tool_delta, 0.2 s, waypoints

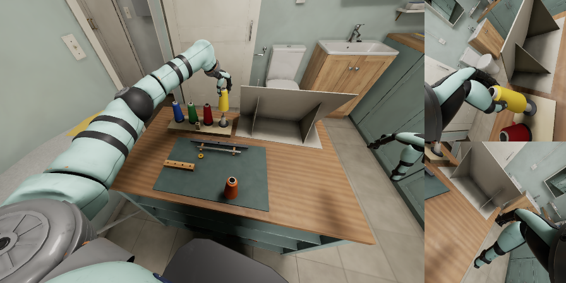R 424 326 207, 0 100 0, 21 0 98, 81, tips 13 -10 103, 18 89 104, 3 90 105. L 36 334 596, 0 100 -1, -73 -1 -68, 31, tips 12 -18 104, 18 -61 105, 3 -61 105. Base. Camera 558, -4 74 67, 100 5 0

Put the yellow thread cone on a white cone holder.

R501500499500501500500t500500500 L496496518501499499486t502488498i500509498m500504499 B501500500
